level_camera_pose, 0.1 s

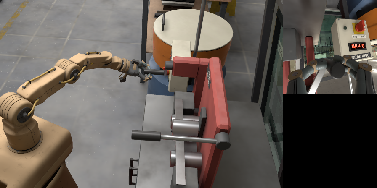R 67 905 1130, 86 47 21, -20 -8 98, 14, tips 0 -12 107, 10 12 110, -10 20 110. Camera 1891, 2 67 74, 100 -3 0
R517726532586547521480492598014t500500500i500500500m500500500

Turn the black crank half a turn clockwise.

R517727528585550514480508598000t500511493i500490494m500483491
